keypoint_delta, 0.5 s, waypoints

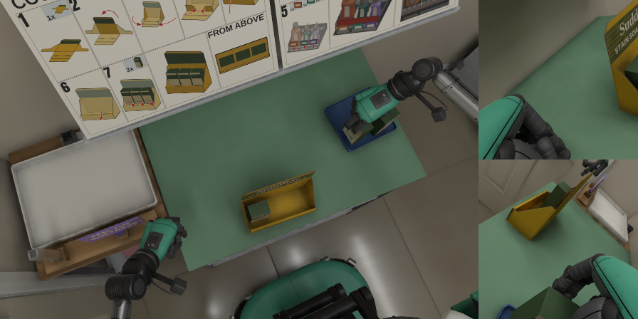R 321 1016 371, -5 100 -1, -90 -5 -44, 29, tips 15 23 124, 24 67 126, 7 68 125, -10 40 59, -21 40 53. L -138 1014 84, 29 95 9, -16 14 -98, 0, tips 21 -44 80, 18 -47 124, 6 -44 74, -10 -40 66, -23 -39 60. Base. Camera 1134, 0 97 26, 100 0 0

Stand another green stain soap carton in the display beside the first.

R480397457489500487510501519t502515497i499492498m500494498r499502497l500501499 L500500499500499501500499501t500500500i499500500m500500500r500500500l500501501 B500500500
